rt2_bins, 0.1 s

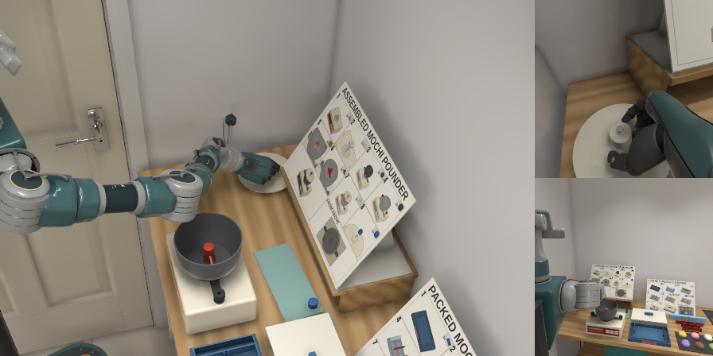R 744 31 34, 49 40 -77, 64 -77 1, 30, tips 15 16 124, 15 78 125, 6 44 74, -10 40 66, -22 39 59. Base. Camera -43 -1171 1449, 39 58 -71, 85 -53 3

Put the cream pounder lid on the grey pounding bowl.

0 128 128 128 128 128 128 179 128 131 128 128 126 128 128 128 128 128 128 128 128 128 128 128 128 128
